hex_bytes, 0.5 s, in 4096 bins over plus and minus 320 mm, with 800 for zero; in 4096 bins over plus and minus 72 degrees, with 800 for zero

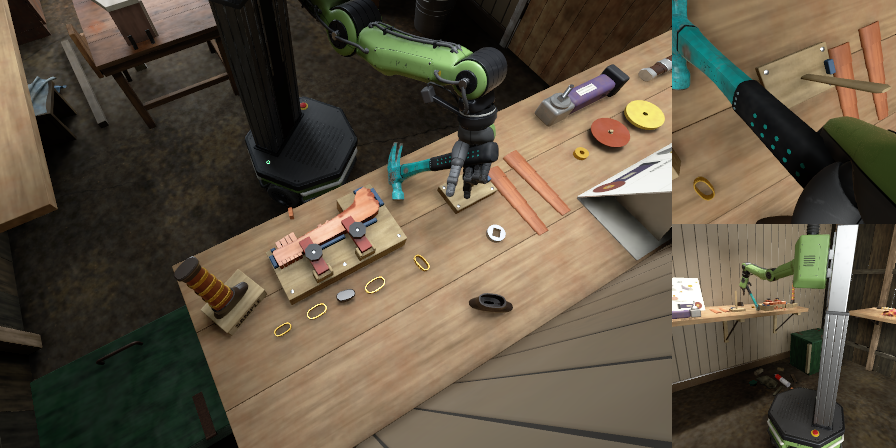R 241 623 367, -19 56 -81, 57 73 37, 67, tips 16 -7 123, 15 106 124, 6 44 74, -10 40 67. Base. Camera 1623, -1 90 43, 100 1 0

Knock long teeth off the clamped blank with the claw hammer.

80B7F07D98217E080E4EC8008008008008008008008008007FB8067FA800800800
